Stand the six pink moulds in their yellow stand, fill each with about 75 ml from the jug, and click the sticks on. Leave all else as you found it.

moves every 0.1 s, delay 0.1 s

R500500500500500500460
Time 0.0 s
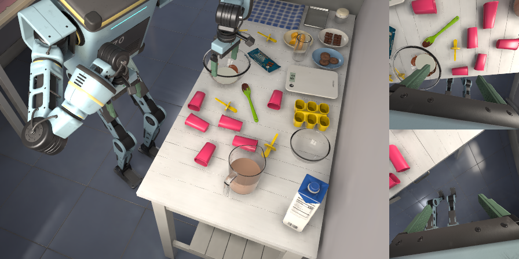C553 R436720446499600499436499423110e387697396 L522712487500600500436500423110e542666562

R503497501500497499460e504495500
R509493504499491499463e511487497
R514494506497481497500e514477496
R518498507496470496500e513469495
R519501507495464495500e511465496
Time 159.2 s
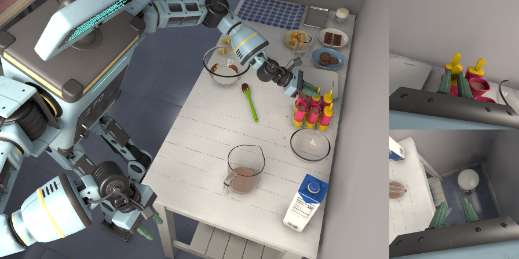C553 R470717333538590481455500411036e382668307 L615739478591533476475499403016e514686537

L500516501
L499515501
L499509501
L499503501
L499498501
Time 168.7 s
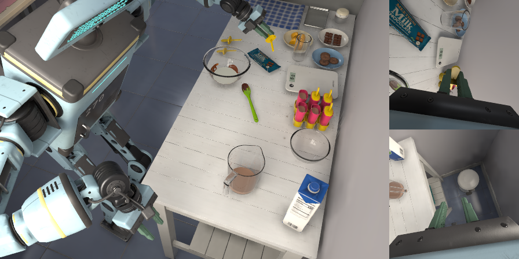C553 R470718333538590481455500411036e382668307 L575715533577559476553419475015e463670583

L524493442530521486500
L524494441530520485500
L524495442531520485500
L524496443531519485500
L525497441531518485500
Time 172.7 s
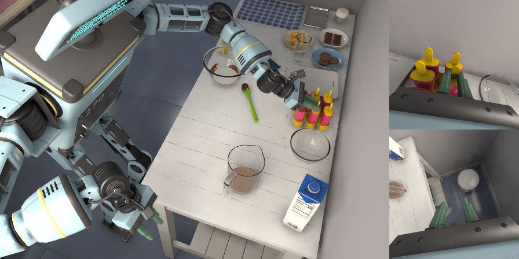C553 R470718333538591481455500411036e382668307 L612739461588542478475502403016e517689528

L500495500
L500496500
hold
hold
hold
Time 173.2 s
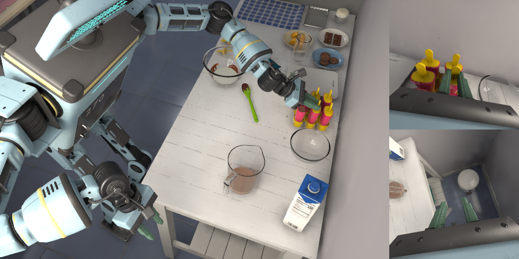C553 R470718333538590481455500411036e382668307 L612738461588543479475503403016e517687528

hold
L500499500
L500499499
hold
hold
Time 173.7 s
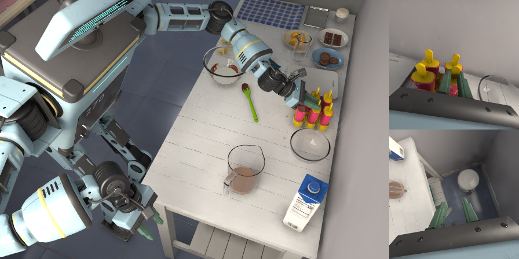C553 R470718333538590481455500411036e382668307 L612738461588543478475503403016e518687528

L500499500
hold
L499501500
L499504500
L500504500
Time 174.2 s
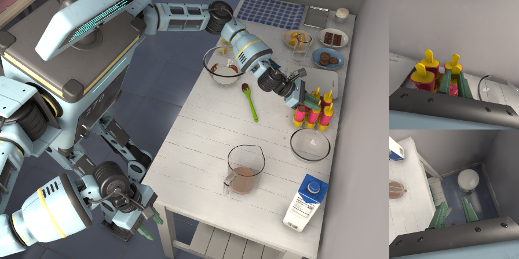C553 R470718333538590481455500411036e382668307 L612738460588543478475503403016e518687528

L500502500
hold
hold
hold
hold
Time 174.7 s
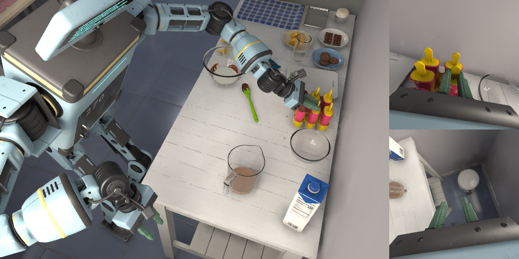C553 R470718333538590481455500411036e382668307 L612739461588543478475503403016e517688528

hold
hold
hold
hold
hold
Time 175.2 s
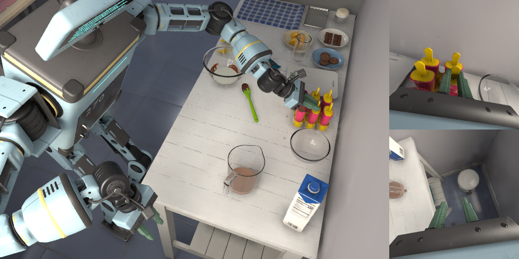C553 R470718333538590481455500411036e382668307 L612739461588543478475503403016e517688528

hold
hold
L500500500500500500520
hold
hold
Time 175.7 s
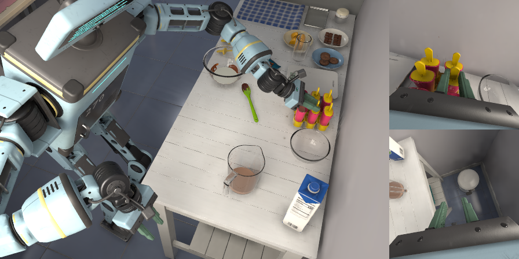C553 R470718333538590481455500411036e382668307 L612739461588543479475503403028e517688528

hold
L498499500
L488494503
L477487507
L468475515e490484533
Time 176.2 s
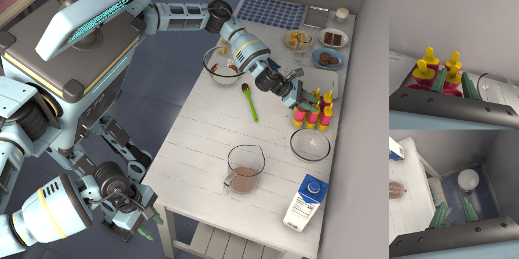C553 R470718333538591481455500411036e382668307 L608737461588543479475503403036e517688530

L462465521502501500500e486477540
L461465530513506499500e480475544
L460471539524512497500e473476547
L461478545531517495500
L461485547534519495500
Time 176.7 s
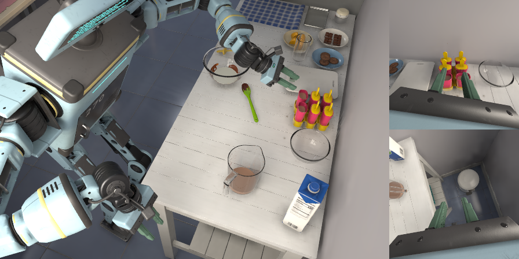C553 R470718333538590481455500411036e382668307 L587720477586545478464527411036e507676552

L462488549535520495500
L463492550535520495500
L464496550534521495500
L465498550533521495500
L466500550533522494500
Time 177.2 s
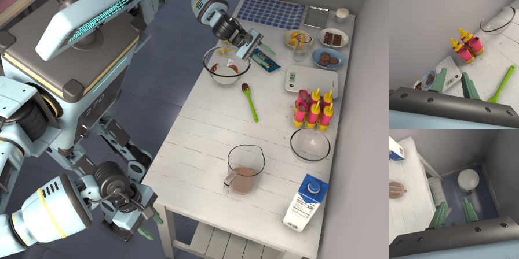C553 R470718333538590481455500411036e382668307 L566716503582552477443574464036e480673576

L466502550533522494500
L466503550533523494500
L466505550533524494500
L467508550533524494500
L467509550533524494500
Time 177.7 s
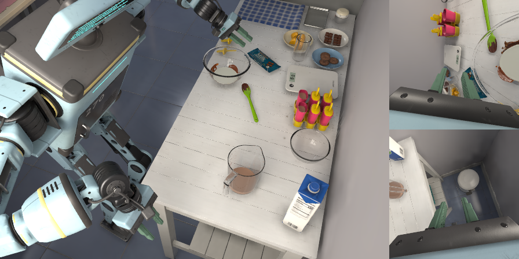C553 R470718333538590481455500411036e382668307 L547717530578557476453580537036e447664586

L468511549532525493500
L469514548532526494500
L470517546531526494500
L471520545530526494500
L473525543530527494500
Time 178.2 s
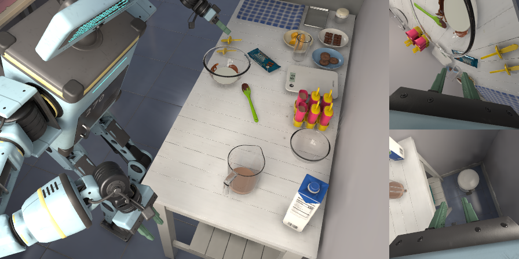C553 R470718333538590481455500411036e382668307 L528726559573564476498538593036e429642580

L476529540529526494500e490511502
L482534533523522495500
L489536525516516497500
L496532514509508499500
L501525505
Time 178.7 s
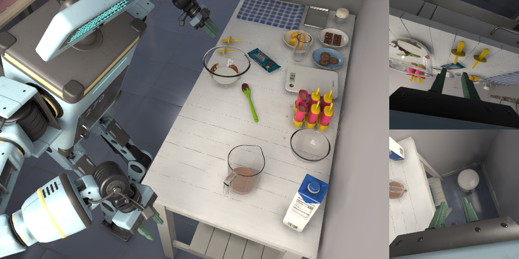C553 R470718333538590481455500411036e382669307 L520742575570567475533501594036e426650582

L502514500501500500500
hold
L500500500
hold
L501501500
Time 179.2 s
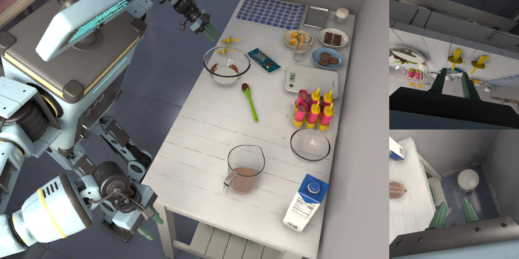C553 R470718333538590481455500411036e382669307 L520747575569568475534500594036e427656584

L505511499
L510522497
L513528496
L514530495
L513526495
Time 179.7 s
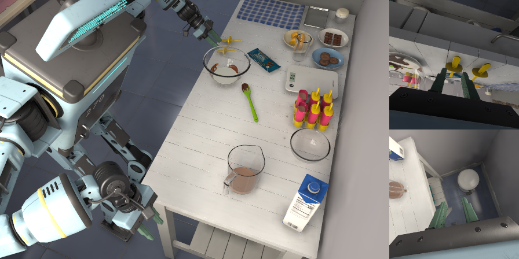C553 R470718333538590481455500411036e382669307 L525756574570567475534500594036e431663586

L510520496500500500500
L505511498
hold
hold
hold
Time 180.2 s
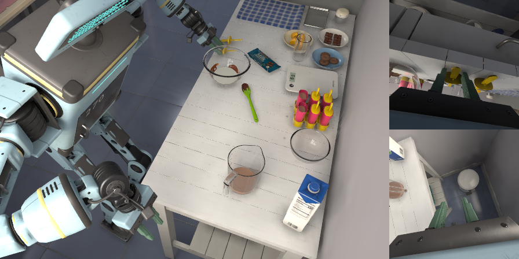C553 R470718333538590481455500411036e382669307 L528763572570567475534500594036e435672586

L501502500500500500464
hold
hold
hold
hold
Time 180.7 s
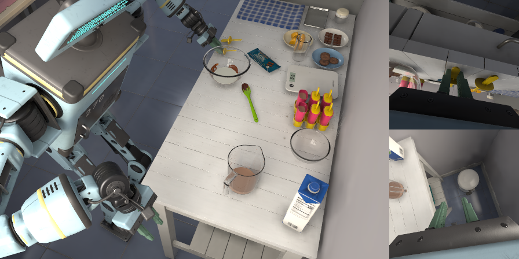C553 R470718333538590481455500411036e382669307 L528763572570567474534501594015e435672586

hold
L501496501
L501483501
L502467498
L504452493
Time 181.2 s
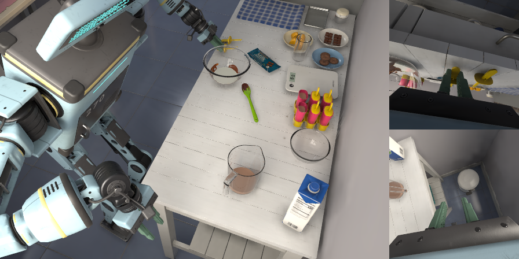C553 R471718333538590481455500411036e382669307 L529758572570567475534500594015e435669586

L509445486497497501500
L515446479491492502500
L521453472484485504500
L524461468477478506500
L525470465473475506500
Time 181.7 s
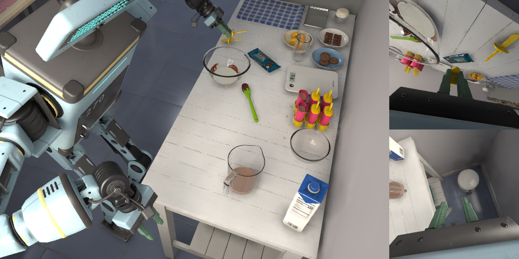C553 R470718333538590481455500411036e382669307 L536731562570567475517518597015e439645582

L525476465471474506500
L525481466471474507500
L525485466471475507500e515514504
L525487465471475507500
L525488465470475507500
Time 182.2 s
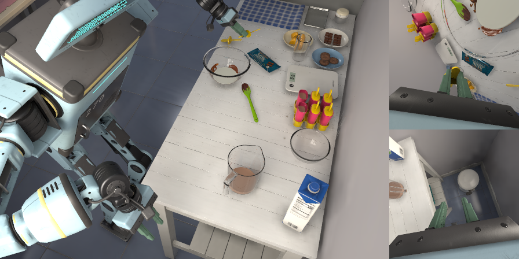C553 R470718333538590481455500411036e382669307 L551720541574563476464568564015e450646582

L525489465470476507500
L525491465470476506500
L526492465470476507500
L526492465470477507500
L526493465470477507500
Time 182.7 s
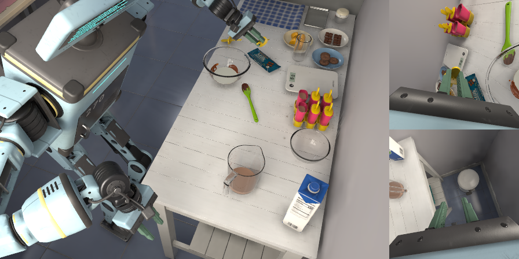C553 R470718333538590481455500411036e382669307 L564715524577559476440580504015e461661583

L526494465469477506500
L526495466469477506500
L526496465468477507500
L527496465468478507500
L527497465468478506500
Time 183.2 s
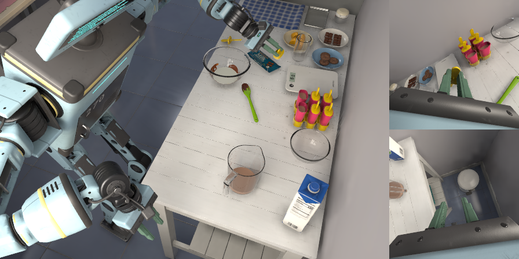C553 R470718333538590481455500411036e382669307 L580712503581554477447549431015e485673573

L528500465468478506500
L530502465468479506500e533510471
L531505466472483505500
L531510470483489503500
L527515477493495502500
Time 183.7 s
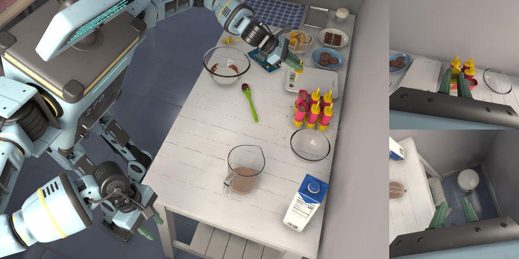C553 R470718333538590481455500411036e382669307 L595713486583551478472504404015e500678560

L520515486
L512512494
L505507499
hold
hold
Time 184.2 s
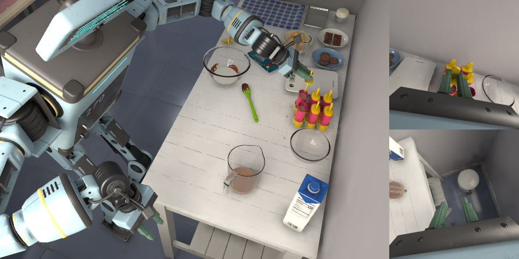C553 R470718333538590481455500411036e382669307 L603719480583551478475500403015e507683550

hold
L500510500501500500500
L500520500502500500500
L500526500502500499500
L500527500
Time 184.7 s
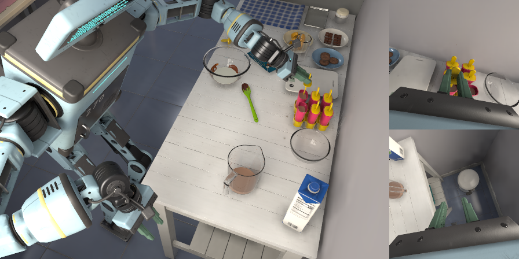C553 R470718333538590481455500411036e382669307 L603726480584551479475502403015e508685550

L500527500
L500525500
L500520500
L499514499
L499512500e501501497
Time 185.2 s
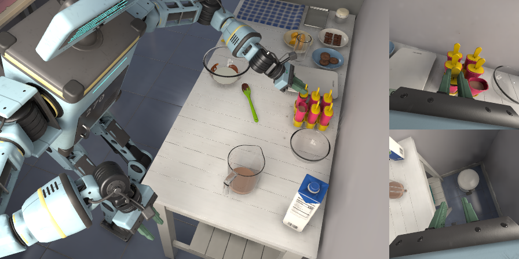C553 R470718333538590481455500411036e382669307 L603738480584551479475503403016e508690548

L500511501
L500511500
L500514500
hold
hold
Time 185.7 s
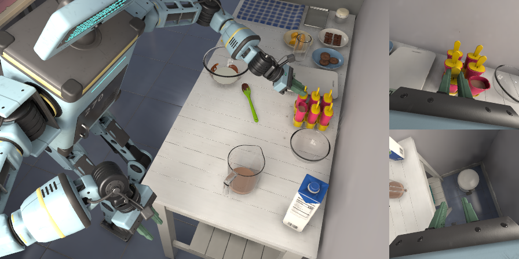C553 R470718333538590481455500411036e382668307 L603739480585548479475502403016e508691547

L500508501
L500501501
L500497501
L499495500
L499494500
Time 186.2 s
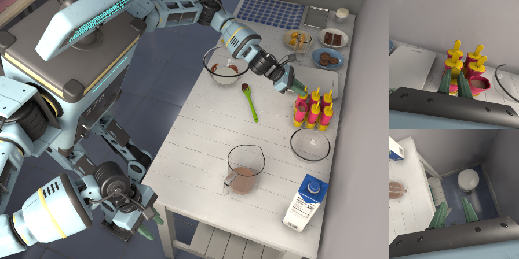C553 R471718333538591481455500411036e382668307 L603739480584551479475503403016e508690547

hold
hold
hold
hold
L500502500
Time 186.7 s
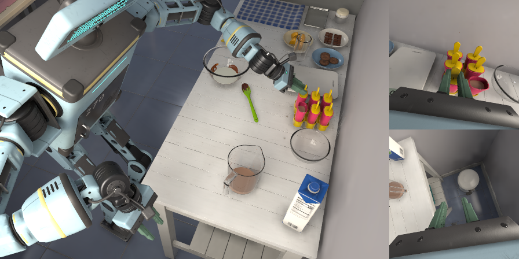C553 R470718333538590481455500411036e382668307 L603738480584551479475502403016e508690548

L500505500
hold
hold
hold
L500500500500500500520
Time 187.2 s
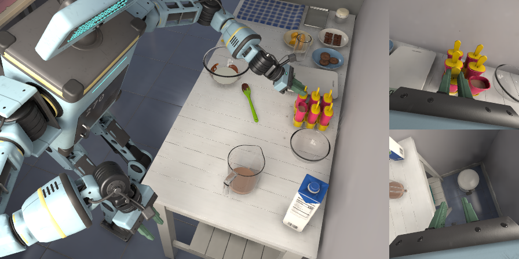C553 R470718333538590481455500411036e382668307 L603739480584551479475503403016e508690547

L500500500
hold
hold
L494496502
L483490504
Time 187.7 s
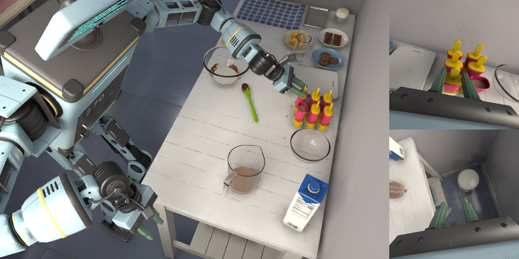C553 R470718333538590481455500411036e382668307 L603739480584551479475503403036e508690547

L473480510
L465470517
L462469527508504499500
L463476538521513497500
L465486544529519496500
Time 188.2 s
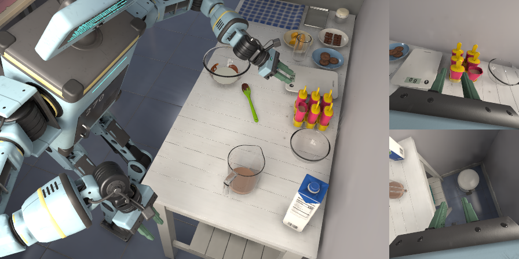C553 R470718333538590481455500411036e382668307 L586726490583551480470512405036e499683561

L467492547532521495500
L468497548533522494500
L469500550533523494500e453478527
L471501549532523494500e451476523
L472502549532523494500
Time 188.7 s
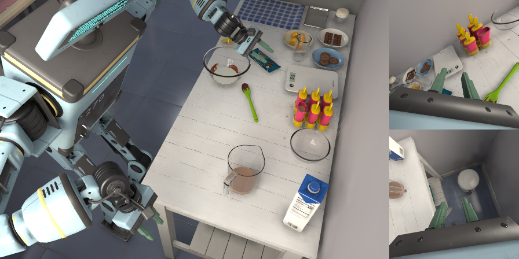C553 R470718333538591481455500411036e382668307 L568723516580556479442563448036e475669579

L472503549532524494500
L472503549532524494500
L473505549531524493500
L473506550531525493500
L473506549531525494500
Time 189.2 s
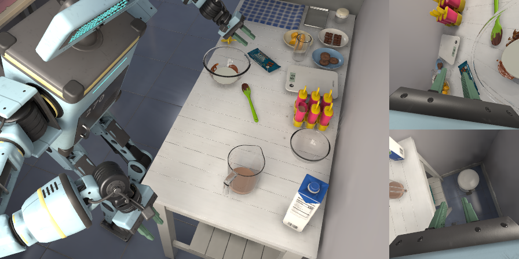C553 R470718333538590481455500411036e382669307 L552725542577559477444580520036e453652583

L474507548530524494500
L474509548530525493500
L475509547530526493500
L476510546529526493500
L478512544528525493500
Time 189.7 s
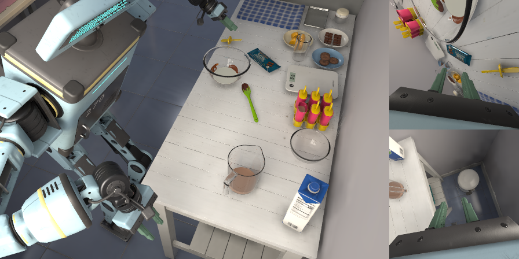C553 R470718333538590481455500411036e382669307 L538729568574563476479555581036e437647583

L479514543529526493500
L480516540528526493500
L484521535525524494500
L490526528520519495500
L496527519513512497500
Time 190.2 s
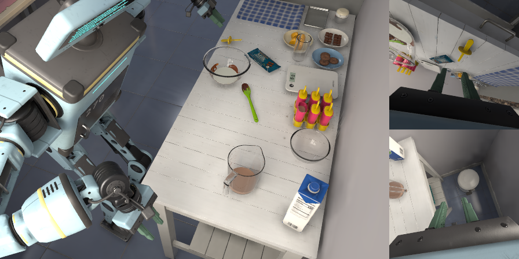C553 R470718333538590481455500411036e382669307 L527738590570567475527508596036e425661585

L501524509
L503517502501501500500
hold
L500501500
hold
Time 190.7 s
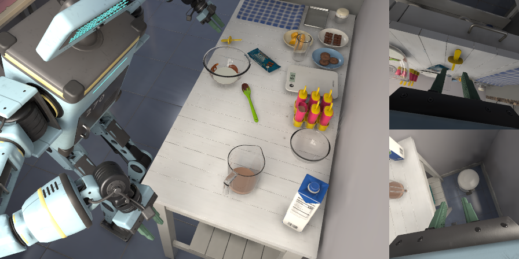C553 R470718333538590481455500411036e382669307 L528747594569567474534500594036e427671585

hold
L505511499
L511523497
L515529496501500500500
L514529496
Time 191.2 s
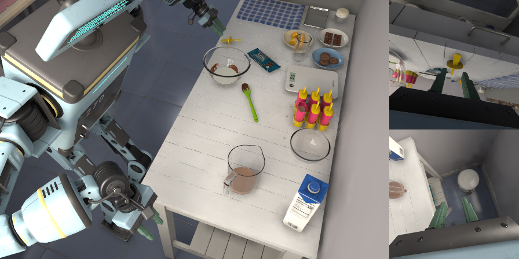C553 R470718333538590481455500411036e382669307 L531754593569567475534500594036e430674586

L512524495
L509518496
L505510498
hold
hold
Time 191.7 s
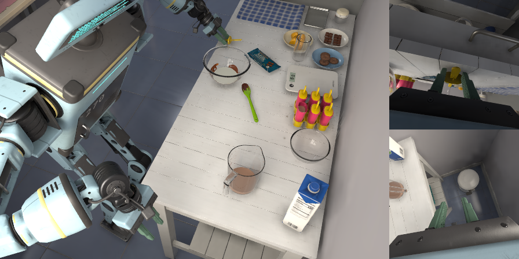C553 R470718333538590481455500411036e382669307 L535763591569567475534500594036e436682586

hold
L501502500500500500464
hold
hold
hold
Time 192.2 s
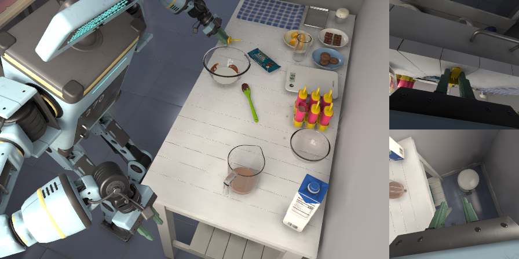C553 R470718333538590481455500411036e382669307 L535763591569567474535500594017e437682586

hold
hold
L501499501
L501488500
L501472498
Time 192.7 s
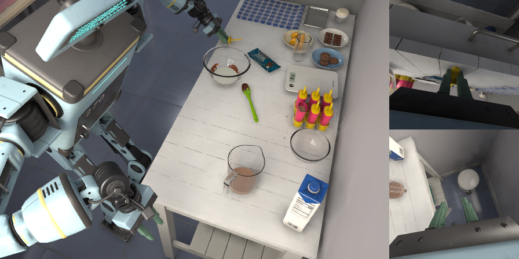C553 R470718333538591481455500411036e382669307 L536762591569568475534500594015e437682586

L501455494
L504444488499499500500
L509442479496496501500
L513445471491491502500
L517450463483484504500
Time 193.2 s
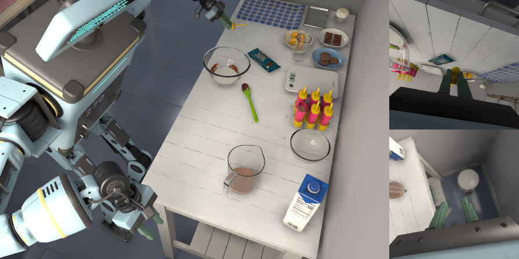C553 R470718333538590481455500411036e382669307 L538736584570568476530504595015e434662586

L519455456476478506500
L520463453472475506500
L521469451470473506500
L521475450470473507500
L522479449470474507500
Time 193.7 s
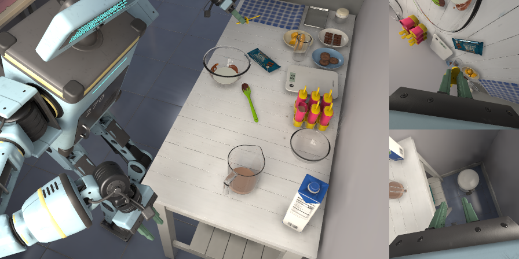C553 R470718333538590481455500411036e382669307 L549715560573564476485550585015e444637579

L522482450469474507500
L522484450469475507500
L521487449469475506500
L521490449469475506500
L522491450468476507500e530518500
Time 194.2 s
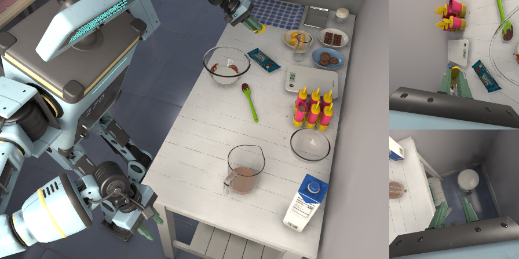C553 R470718333538590481455500411036e382669307 L561707532577560477446580528015e460628571

L522493450468477507500e531530505
L521495452470478506500e532543507
L520497454471479505500e533557507
L515498465478484504500
L509499480487491502500
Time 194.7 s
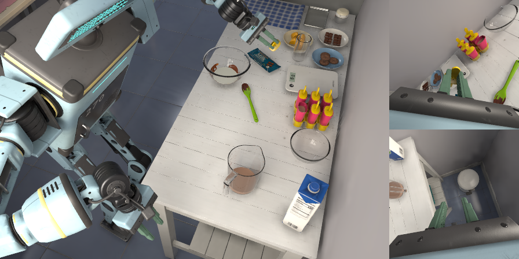C553 R470718333538591481455500411036e382668307 L572704506579556477440568458015e478647573

L506499487492495501500
L506499490493495500500e508544502
L506500493493494500500e506565499
L506501490493495501500e508573491
L505500487493496502500e510557485
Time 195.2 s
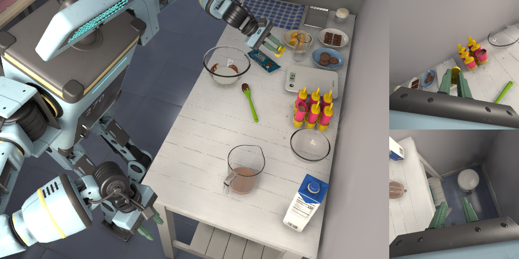C553 R470718333538591481455500411036e382669307 L576704500581555478444559441015e484674574

L505500487493496502500e510537485
L505502487492495501500e510526485
L510502479486490502500
L517504466477485504500
L522508455471482505500
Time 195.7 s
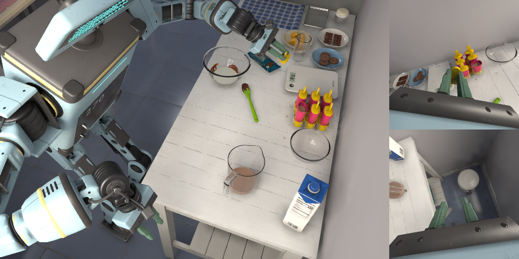C553 R470717333538590481455500411036e382669307 L580705490582553478452542423015e491698564

L526513450469480506500
L526517452473483505500
L526522459484490503500
L523523472495496500500
L518521484
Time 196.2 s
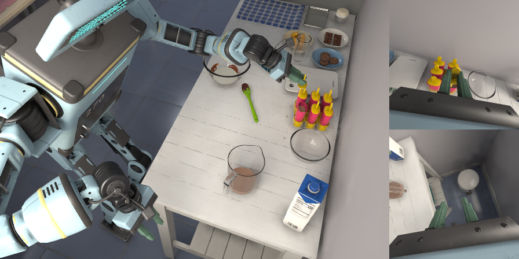C553 R470718333538590481455500411036e382669307 L595714466583551478475500403014e502720531

L512515493500500500500
hold
L501502501
hold
hold
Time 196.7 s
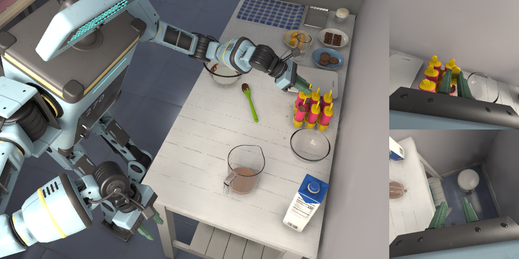C553 R470718333538590481455500411036e382669307 L599719463584550478475500403014e503721525

hold
L501510500501500500500
L501520500502499499500
L501527501
L501529501
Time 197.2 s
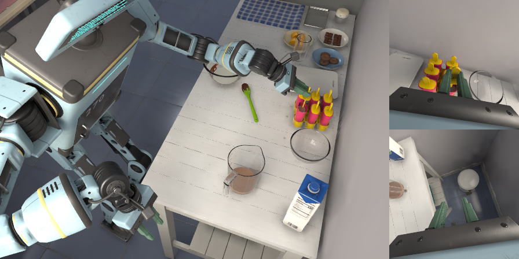C553 R470718333538590481455500411036e382669307 L599724463584550480476502403015e502723525

L502530501
L502527500e494506501
L501522500
L500516501
L500514500
